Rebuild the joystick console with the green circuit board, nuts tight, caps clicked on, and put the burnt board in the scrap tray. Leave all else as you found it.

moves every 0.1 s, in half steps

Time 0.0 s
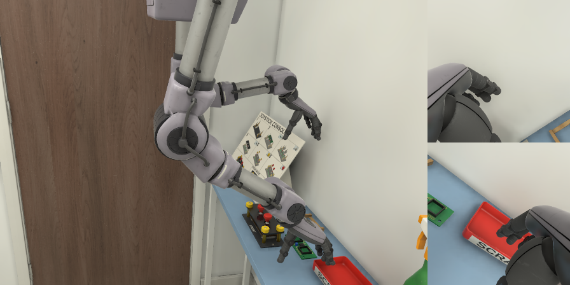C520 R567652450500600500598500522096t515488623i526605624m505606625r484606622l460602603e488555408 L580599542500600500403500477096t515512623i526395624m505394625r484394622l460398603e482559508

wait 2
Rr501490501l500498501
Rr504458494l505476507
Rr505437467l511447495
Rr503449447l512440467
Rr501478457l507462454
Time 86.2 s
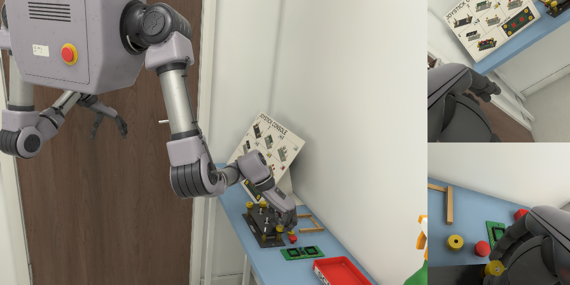C520 R562660499500600499596500473017t515531624i522562625m505563625r489540563l473538557e494593439 L407621578500600500406500465096t515512623i526395624m505394625r484394622l460398603e365601499

R498500496501390502500t501520493r500500497l500500498
R498500496503390501500l500500498
R500500496503392501500r500501497l500500498
R500500496501396502500
R500498496501408502500r500501497l500501498
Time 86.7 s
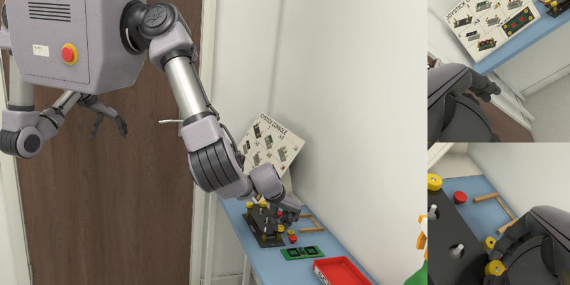C520 R562660499500600499574500567017t515531624i522562626m505563625r488541559l473538554e507575419 L407621578500600500406500465096t515512623i526395624m505394625r484394622l460398603e365601499

R501498497503420501500
R503500496502430499500
R503500496500438500500r500501499l500501498
R503500496498440501500
R503500496498442501500
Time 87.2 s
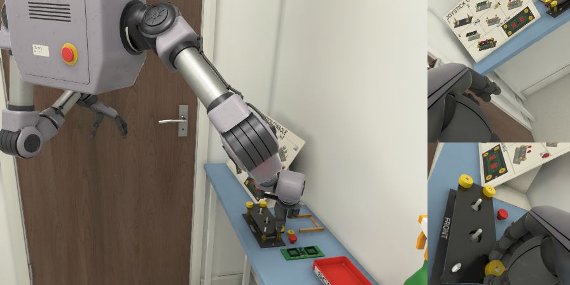C520 R562660498501600500518500598017t515531624i522562626m505563625r488542556l472539551e523563419 L407621578500600500406500465096t515512623i526395624m505394625r484394622l460398603e365601499

R504500498498440501500
R504500498499436503500
R504500498499432503500
R504500498499422503500
R504498498499418503500
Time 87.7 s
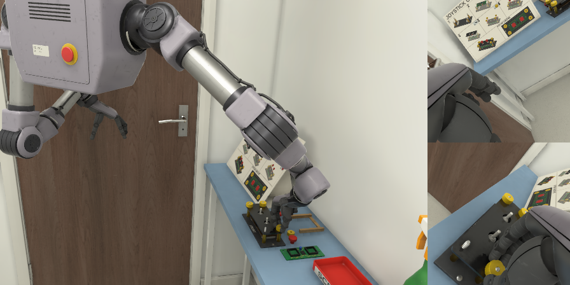C520 R562660498500600500456500590016t515531624i522562626m505563625r488542556l472539551e533562429 L407621578500600500406500465096t515512623i526395624m505394625r484394622l460398603e365601499

R504498500500420500500t500519493r500501499l500501500
R503500501500418500500
R503500501498416501500
R504498503498426501500
R502498504498458501500
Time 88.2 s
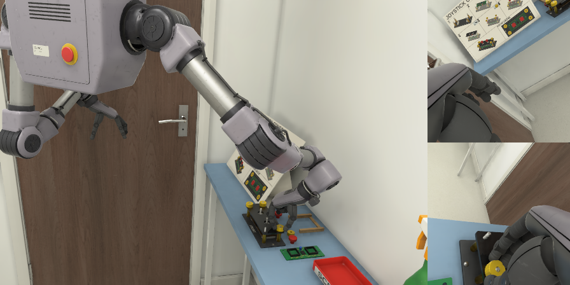C520 R562660498500600501407500537017t515531624i522562626m505564625r488543555l472540551e531574447 L407621578500600500406500465096t515512623i526395624m505394625r484394622l460398603e366601499

hold
hold
Rt500516495i499491497m500491497
R501500502499502498500t500507498i500496499m500496499
Rt500499500i500501500m500501500
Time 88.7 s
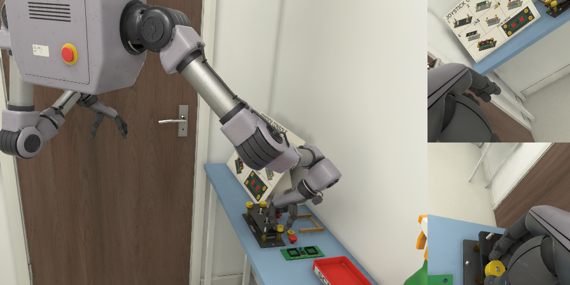C520 R562660498500600500405500532017t515531624i522562626m505564626r488543555l472540551e531575448 L407621577500600500406500465096t515512623i526395624m505394625r484394622l460398603e365601499

R501498502500510500500
R501500502500550500500i500501500m500501500
R501500502500590500500t500500499m500501500
R499500498500608500500t500498500i500502500m500502500
R497500499500610500500t500494500i501506500m500505500r500499502l500499502
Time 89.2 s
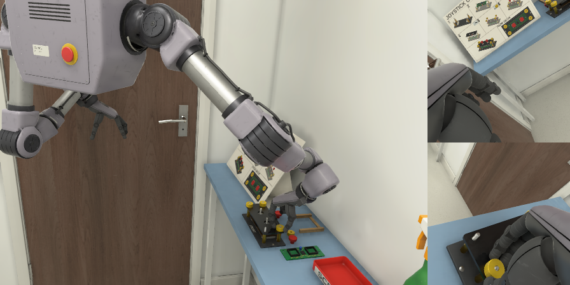C520 R562660498500600499438501578022t515529624i522565626m505566626r488543555l472540551e532566434 L407621577500600500406500465096t515512623i526395624m505394625r484394622l460398603e365601499

R498500501502594499500t500495500i501507499r500498506l500499504
R500500500502578499500t500497500r500497507l500499504
R500500500502568499500i500501500r500498507l500499505
R498500501502564499500i500499500m500499499r500499505l500499504
R496500502504560498500i500498500l500499504
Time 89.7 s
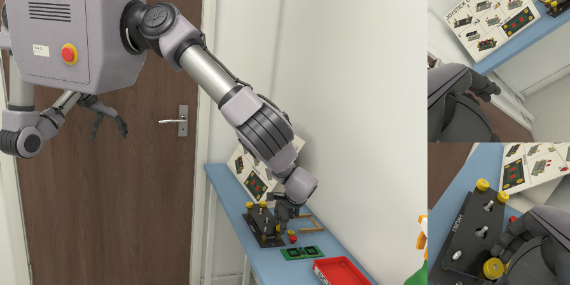C520 R562659498499600498506502600031t515524624i523571625m505570625r489540564l473538557e528560422 L407621578500600500406500465096t515512623i526395624m505394625r484394622l460398603e365601499

R497500504504558498500m500499500
R497500504502560499500r500500501
R499500503501564497500
R498502501501568497500
R498504501499582498500
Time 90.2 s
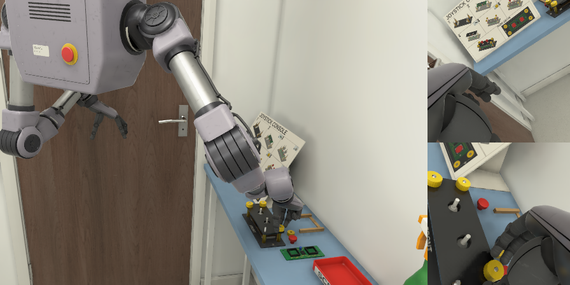C520 R562659498499600500560500580030t515524624i523570625m505569625r489540566l473538560e512571418 L407621578500600500406500465096t515512623i526395624m505394625r484394622l460398603e365601499

R502502504499600498500
R502500504501612497500
R502500504501616497500
R502500504499614498500
R504500503497614499500
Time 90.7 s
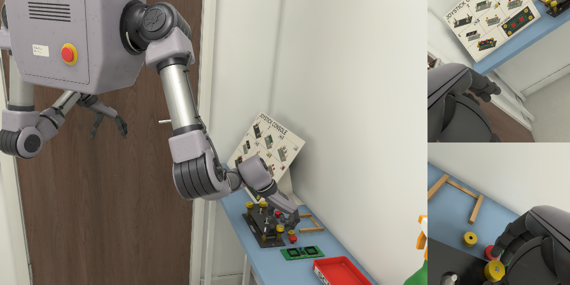C520 R562659499500600501600500492030t515524624i523570625m505569625r489540566l473538560e496590432 L407621578500600500406500465096t515512623i526395624m505394625r484394622l460398603e366601499

R503500501497616499500
R500500500497612499500
R498498501496574502500
R500498500496532502500
R501500497
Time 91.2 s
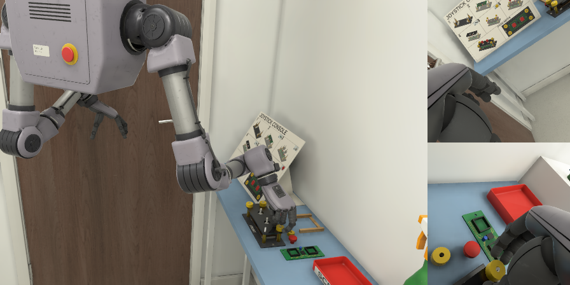C520 R563659499500600501566501425030t515524624i523570625m505569625r489540566l473538560e497597453 L407621578500600500406500465096t515512623i526395624m505394625r484394622l460398603e365601499

hold
Rm500499500
Rt500504500i500496500m500495500
R498500501500498500500m500495500
Rt500504500i500496500m500495500
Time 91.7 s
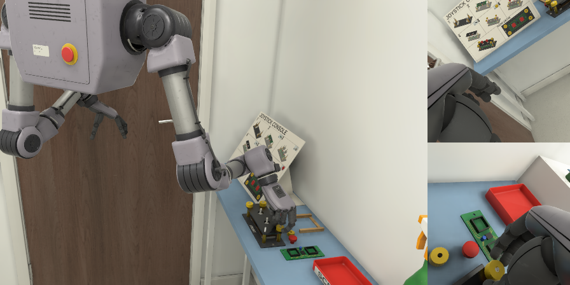C520 R562659499500600500566500425024t515527624i522567625m505565626r489540566l473538560e497597453 L407621578500600500406500465096t515512623i526395624m505394625r484394622l460398603e365601499

R500500500500496500500t500504500i500496500m500499499
R500500500i500496500m500500499
R498500501500494500500t500503500i500496500
R498500501500462500500t500502500i500499500m500498500
R497502499500420500500t501509497i500495498m500493498r500500498l500500498
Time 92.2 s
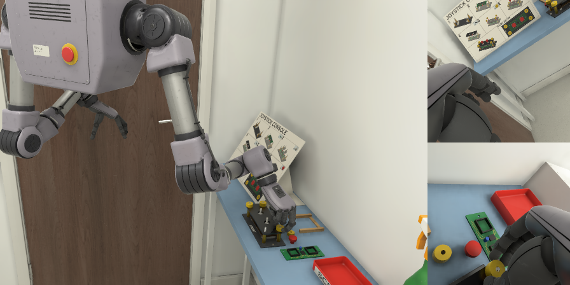C520 R562659499500600500576500435020t515530624i522564626m505566625r489540566l473538560e496597450 L407621578500600500406500465096t515512623i526395624m505394625r484394622l460398603e365601499

R496500497500398500500t502515495i499492497m500490496r500500497
R499500498500392500500t501517494i499491497m500490496l500500497
R499500498502394499500t501517494i499490497r500500497
R499498498502392499500r500500497l500500498
R499498498503390501500l500500498
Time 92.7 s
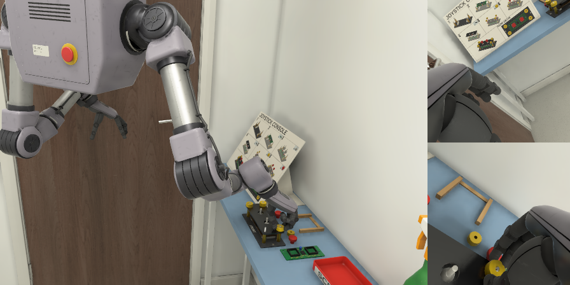C520 R562660499501600499596500527017t516531624i522563625m505563625r489540562l473538556e499584425 L407621578500600500406500465096t515512623i526395624m505394625r484394622l460398603e365601499

R499498498501392502500t500517494r500500497l500500498
R499498498501404502500
R501498497503416501500t500517495r500501497l500501498
R501498497503426501500
R502500499501436502500
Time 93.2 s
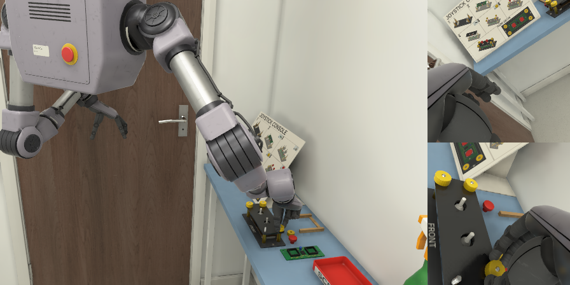C520 R561659499501600500542500591017t515531624i522563625m505564625r488541558l473539553e516568418 L407621578500600500406500465096t515512623i526395624m505394625r484394622l460398603e365601499

R504500498498440501500r500501499l500501498
R504500498498442501500
R504500498499442503500
R504498498499438503500t501517494r500501499l500501499
R502498499500432500500
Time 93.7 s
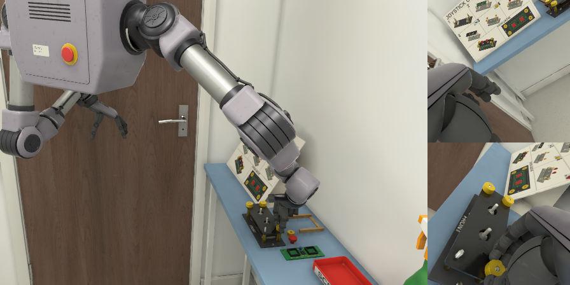C520 R562660498501600500486500599017t515531624i522563625m505563625r488542556l472540551e531559424 L407621578500600500406500465096t515512623i526395624m505394625r484394622l460398603e365601499

R502498499501428502500
R503498501499422503500
R503500501499418503500
R503500501501418502500
R503498501500418500500
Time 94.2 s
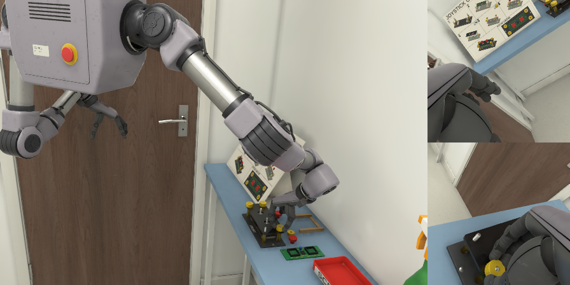C520 R562659498500600501424499565017t515531624i522563625m505563625r488543556l472540551e532569438 L407621578500600500406500465096t515512623i526395624m505394625r484394622l460398603e366601499

R503498501498422501500
R501498502496450502500
R501498502498480501500
hold
Rt500514496i500493498m500493498
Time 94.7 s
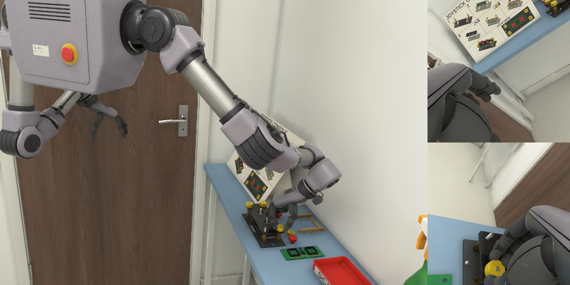C520 R562659498500600501405500531017t515531624i522563625m505563625r488543556l472540551e531575449 L407621578500600500406500465096t515512623i526395624m505394625r484394622l460398603e365601499

Rt500511497i500494498m500494498
hold
Rt500506498i500497499m500497499
R501500502500502500500t500501500i500499500m500499500
Rt500499500i500501500m500501500
R500500500500502500500
R500500500499528498500i500501500m500501500
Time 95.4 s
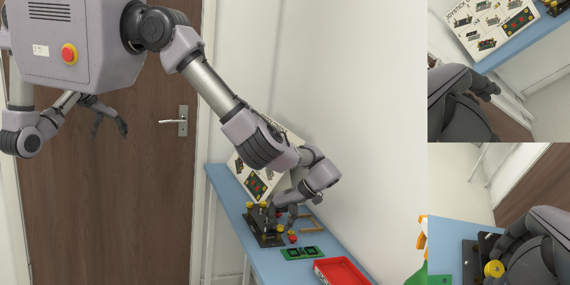C520 R562659498500600500406500533020t515529624i522564625m505565625r488543556l472540551e531575448 L407621578500600500406500465096t515512623i526395624m505394625r484394622l460398603e365601499

R498500501499572498500t500499500i500501500m500501500
R499500498500602500500t500497500i500504500m500504500
R499500498501612502500t500497500
R497500499503604501500r500500501l500500501
R498500501502582499500r500499505l500499504
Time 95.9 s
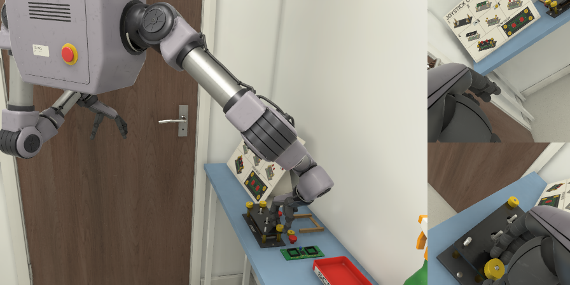C520 R562659498500600499462501593028t515526624i522568625m505569625r488543556l472540551e532561429 L407621577501600500406500465096t515512623i526395624m505394625r484394622l460398603e365601499

R498500501502570499500t500499500i500501500r500497506l501497505
R498500501502564499500r500498507l501498506
R498500501502560499500r500499505
R499500503502558499500t500499500r500500504l500500503
R496500502501558497500l500500502
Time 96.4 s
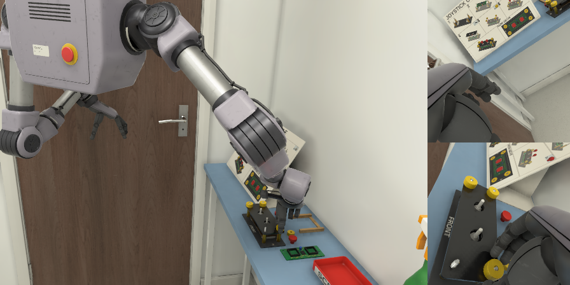C520 R562659498499600499522501598029t515525624i522569625m505569625r489540565l473538558e524563419 L407621578500600500406500465096t515512623i526395624m505394625r484394622l460398603e365601499

R498500501501562497500
R499502503501566497500
R499502503501572497500
R499502503499590498500
R501502502499606498500
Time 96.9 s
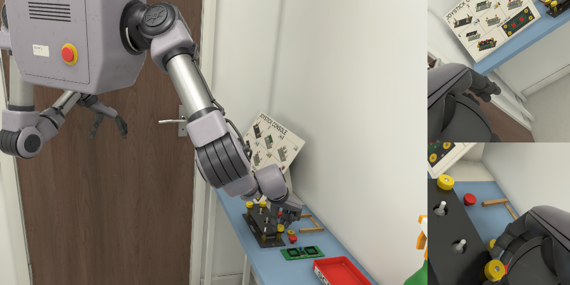C520 R562659499499600500578501563030t515524624i522569625m505569625r489540566l473538559e507575419 L407621577500600500406500465096t515512623i526395624m505394625r484394622l460398603e365601499

R502500504501614497500
R502498504498614496500
R504500503496614497500
R502500504497612499500
R503500501497616499500
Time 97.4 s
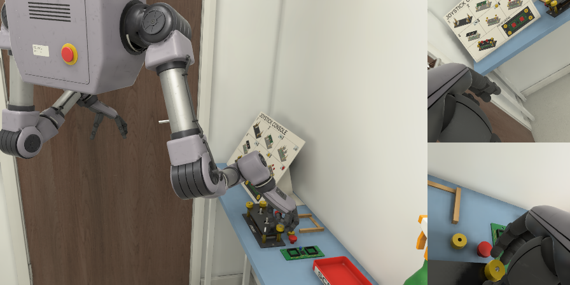C520 R562659499500600501593501462030t515524624i522569625m505569625r489540566l473538559e495594441 L407621578500600500406500465096t515512623i526395624m505394625r484394622l460398603e366601499

R500498500497600499500
R500498500497556499500
hold
hold
R500500500498502501500
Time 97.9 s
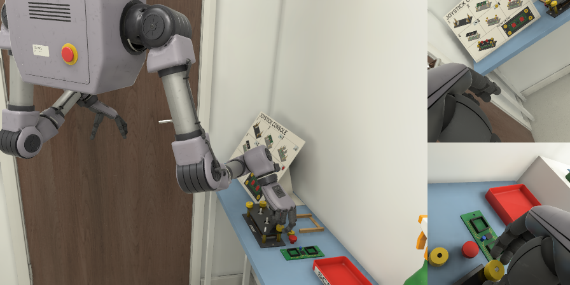C520 R562659499500600500566500425030t515524624i522569625m505569625r489540566l473538559e497597453 L407621577500600500406500465096t515512623i526395624m505394625r484394622l460398603e365601499

hold
hold
Rt500502500i500498500m500498500
R498500501500498500500t500504500i500496500m500495500
Ri500496500
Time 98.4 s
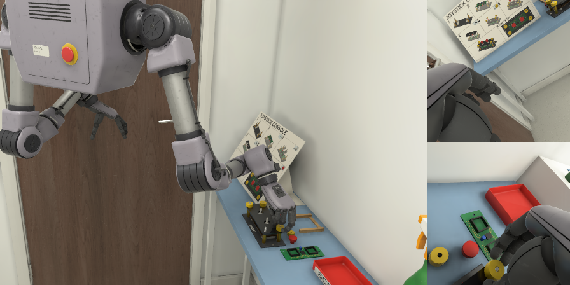C520 R562659499500600500566500425024t515527624i522567625m505566625r489540566l473538559e497597454 L407621578500600500406500465096t515512623i526395624m505394625r484394622l460398603e365601499

R500502500500496500500t500504500i500496500m500495500
Rt500503500i500496500m500500499
R500500500500498500500t500503500i500495500
R498500501500484500500t500499500i500499500m500499500
R497500499500444500500t501507498i500497499m500494499r500500499l500500499
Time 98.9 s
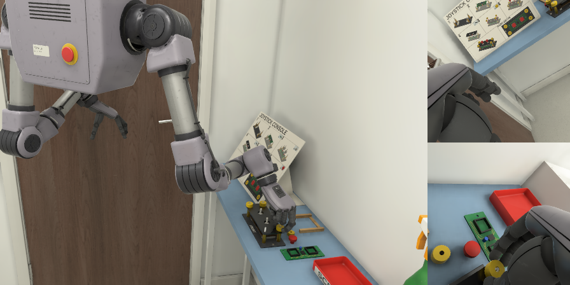C520 R562659499500600500575500433021t515529624i522564626m505565625r489540566l473538559e496597452 L407621578500600500406500465096t515512623i526395624m505394625r484394622l460398603e365601499

R497500499500408500500t501512497i500494498m500491498r500500497l500500497
R497500499500396500500t501514496i499492497m500491497
R497500499503392501500t501515495i499491497r500500497
R499500498503390501500t501517494i499491497m500491496r500500497l500500498
R499500498503392501500l500500498
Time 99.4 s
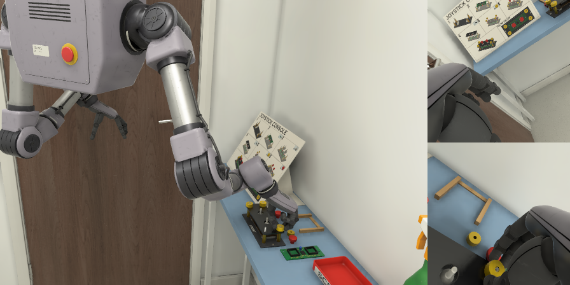C520 R562659499500600499597500525017t516531624i522563625m505563625r489540561l473538556e498586428 L407621577500600500406500465096t515512623i526395624m505394625r484394622l460398603e365601499

R499498498503392501500r500500497l500500498
R499498498503396501500l500501498
R499500498501410502500r500501497l500501498
R499498498501420502500
R501498497503430501500r500501498l500501498
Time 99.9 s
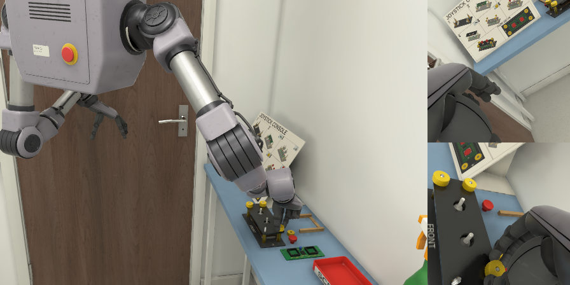C520 R562659499500600500543500590017t515531623i522563625m505564625r488541557l473539553e514569418 L407621578500600500406500465096t515512623i526395624m505394625r484394622l460398603e365601499

R501500497500436500500
R501500497500442500500
R502500499498444501500t501516495r500501499l500501499
R502500499498440501500
R502498499499436503500
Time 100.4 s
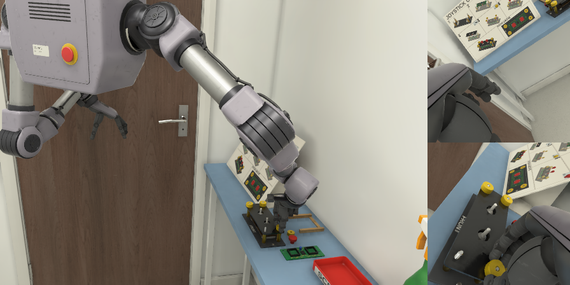C520 R562659498501600500488500599017t515531624i522563625m505563625r488542556l472540551e530559423 L407621578500600500406500465096t515512623i526395624m505394625r484394622l460398603e365601499

R502498499499430503500
R502500499501424502500
R502498499501420502500
R502498499498418501500
R502500499498416501500
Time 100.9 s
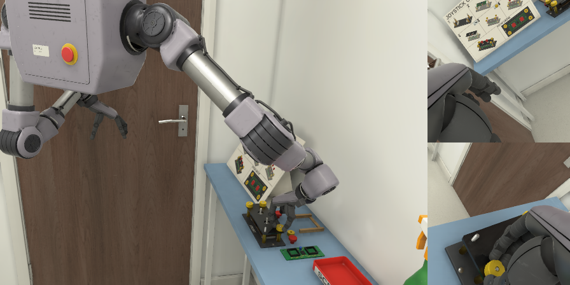C520 R562659498500600501425500566017t515531624i522563625m505563625r488542556l472540551e533567436 L407621578500600500406500465096t515512623i526395624m505394625r484394622l460398603e366601499

R503500501498414501500
R501498502496432500500
R501498502496462500500
Rt500517495r500501500
hold
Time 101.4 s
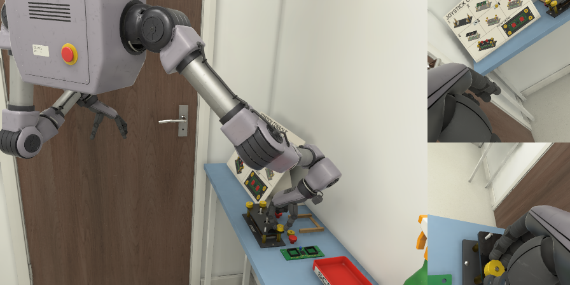C520 R562659498500600500405500532017t515531624i522563625m505563625r488543556l472540551e531575449 L407621578500600500406500465096t515512623i526395624m505394625r484394622l460398603e366601499

Rt499512496i500494498m500494498
Rt500506498i500497499m500497499
Rt500501500i500499500m500499500
R500500500500502500500t501500500i500501500m500500499r500499500
Rt501500500m500501500
R500500500500524500500t500500499i500501500
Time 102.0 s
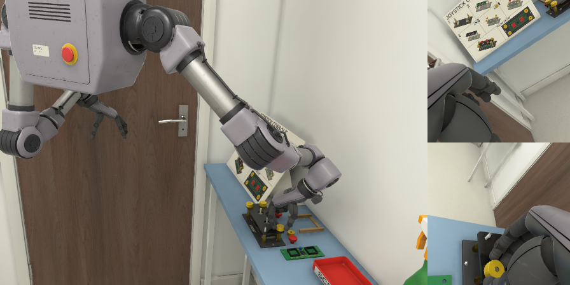C520 R562659498500600500406500533020t515529624i522564625m505565625r488542556l472540551e531575448 L407621578500600500406500465096t515512623i526395624m505394625r484394622l460398603e365601499

R500500500500568500500t500499500i500501500m500501500
R499500498499602498500t500497500i500504500m500503500
R498500496500610500500t500497500
R497500499503602501500t500498500
R500500500502584499500m500501500r500499503l500499503
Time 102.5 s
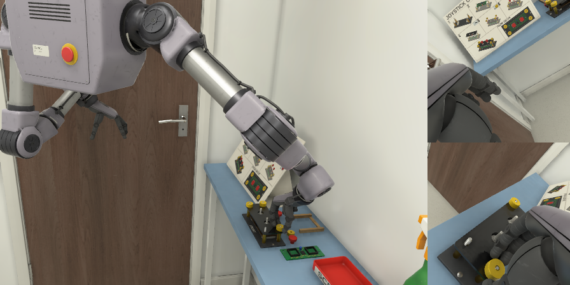C520 R562659498500600499461501592027t515526624i522568625m505568625r488542556l472540551e533561429 L407621578501600500406500465096t515512623i526395624m505394625r484394622l460398603e365601499

R498500501502570499500t500499500i500501500m500501500r500499505l500499504
R498500501502564499500m500501500r500500506l500499504
R498500501502562499500m500501500r500499506l500499504
R498500501501558497500r500499505l500499504
R497500504501560497500l500499504
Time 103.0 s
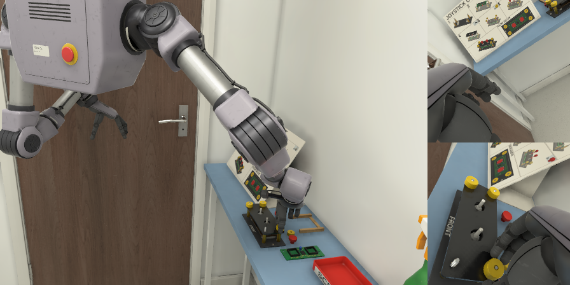C520 R562659498499600499520501598029t515525624i522569625m505569625r489540564l473539557e524562419 L407621578500600500406500465096t515512623i526395624m505394625r484394622l460398603e365601499

R497500504501562497500
R499500503501564497500l500499501
R499502503501570497500
R501502502501588497500
R501502502501604497500
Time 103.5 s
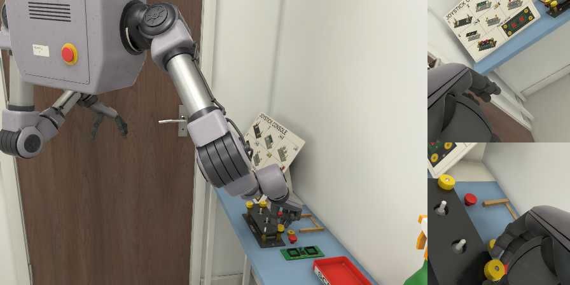C520 R562659498499600500577501564029t515525624i522569625m505569625r489540566l473537559e508575419 L407621577500600500406500465096t515512623i526395624m505394625r484394622l460398603e365601499

R502500504501612497500
R502500504499614498500
R502500504497614499500
R501500502497612499500
R501500502497614499500
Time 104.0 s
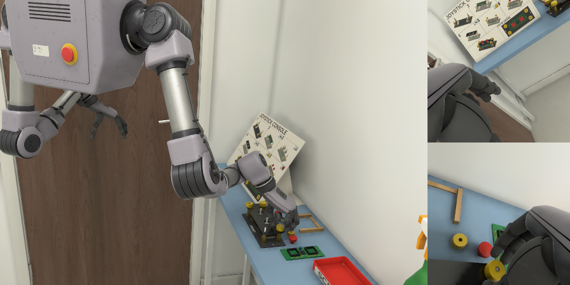C520 R562659499499600502593501464029t515525624i522569625m505569625r489540566l473537559e495593440 L407621578500600500406500465096t515512623i526395624m505394625r484394622l460398603e366601499

R501500502497604499500
R501498502496560500500
R499498498496522500500
hold
hold
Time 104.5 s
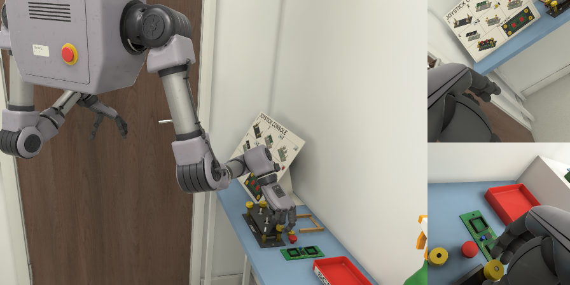C520 R562659499500600500565500424029t515525624i522569625m505569625r489540566l473537559e497597453 L407621577500600500406500465096t515512623i526395624m505394625r484394622l460398603e365601499

R501500502i500499500m500498500
R503500501500498500500t500503500i500496500m500495500
hold
R500500500500498500500i500496500m500495500
R500500500500496500500t500503500i500496500m500501500
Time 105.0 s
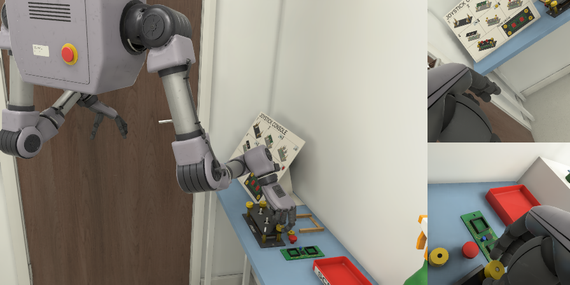C520 R563659499500600500566500425023t515528624i522565625m505565626r489540566l473537559e497597453 L407621578500600500406500465096t515512623i526395624m505394625r484394622l460398603e365601499

Ri500496500m500501500
R498500501500488500500t500503500i500495500
R498502501500450500500t500499500i500499500m500499500
R497502499501410502500t500505499i500497499m500496499r500500499l500500499
R496500497500396500500t500509498i500495498m500494498r500500497l500500497
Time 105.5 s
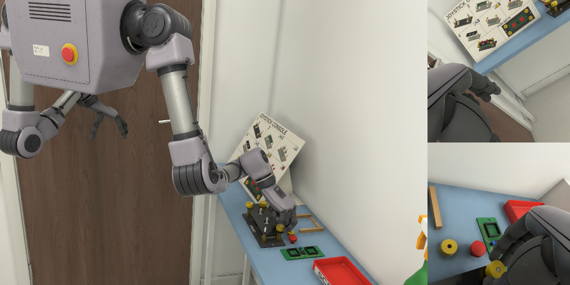C520 R562659499500600500589500454020t516529624i522563626m505565625r489540565l473537559e495595444 L407621578500600500406500465096t515512623i526395624m505394625r484394622l460398603e365601499

R497498499500392500500t501513497i499493498m500494498
R497498499500392500500t501514496i499492498m500494498r500500497
R499498498503392501500t501515495i499491497m500493497r500500497l500500498
R499500498503392501500t501517495i499490497m500492497l500500498
R499498498503392501500r500500497l500500498
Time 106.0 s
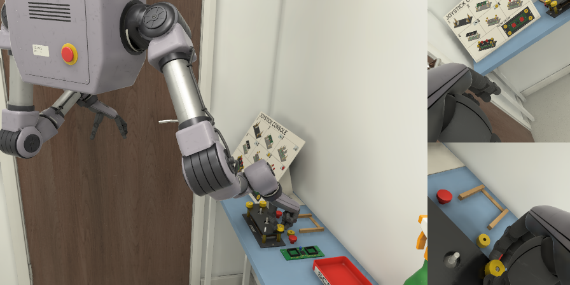C520 R562659499500600499585500552017t516531624i522563625m505563625r489540561l473537555e504579421 L407621577500600500406500465096t515512623i526395624m505394625r484394622l460398603e365601499

R501498497501406502500t501516494m500493497l500501498
R501498497501418502500r500501497l500501498
R501498497503430501500
R502498499501436502500
R502500499498440501500t501516495i499490496r500501499l500501499
